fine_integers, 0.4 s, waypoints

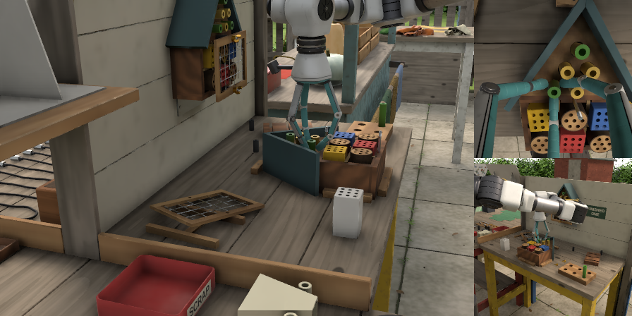R 472 -280 938, -2 -1 -100, -83 -56 2, 20, tips 0 -15 199, 15 9 199, -14 9 199. Base. Camera 738 821 1310, -9 -94 -34, -99 10 -2
47228,-27974,93771,27576,-14675,-276,2036,0,-1514,19891,1515,949,19928,-1386,937,19937,0,0,0

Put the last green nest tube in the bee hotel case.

46922,-28376,96804,27578,-14675,-272,2364,0,-1718,19888,1518,944,19923,-1533,934,19936,-2,15,-2
